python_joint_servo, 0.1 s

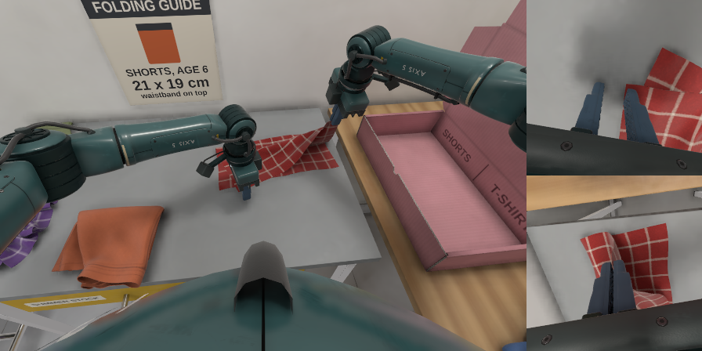R joints 85 26 -92 60 -98 71 -66, 644 -188 903, 24 4 -97, -95 -19 -24, 2. L joints 70 16 -90 76 -106 79 -8, 493 48 794, -1 -1 -100, 93 36 -1, 24. Torso joints 390. Base. Head 0 50. Camera 106 0 1313, 64 0 -76, 0 -100 0
right.servo_j([1.476, 0.452, -1.603, 1.042, -1.716, 1.244, -1.154])
right.gripper.move(0.002)
left.servo_j([1.222, 0.288, -1.575, 1.318, -1.858, 1.383, -0.148])
left.gripper.move(0.024)
torso.move(0.390)
base.move(0.000, 0.000, 0.000)
head.move(0.000, 0.871)

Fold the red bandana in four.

right.servo_j([1.473, 0.455, -1.605, 1.049, -1.719, 1.241, -1.149])
right.gripper.move(0.003)
left.servo_j([1.220, 0.290, -1.575, 1.317, -1.856, 1.381, -0.152])
